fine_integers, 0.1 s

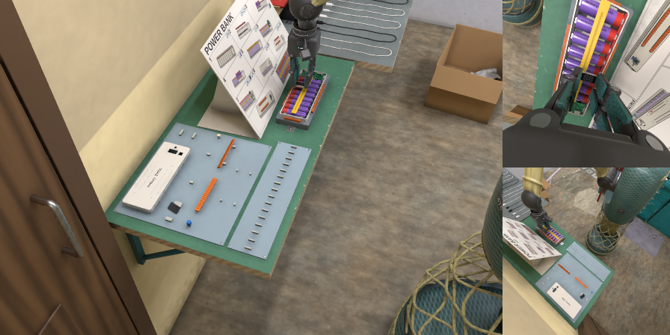R 631 -463 74, 0 0 -100, 97 -23 0, 25. Camera 650 665 926, 8 -67 -74, -100 -9 -3
63142,-46286,7392,-24598,-19480,-4,2496

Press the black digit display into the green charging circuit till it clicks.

61261,-50354,7347,-24930,-19045,-9,1928
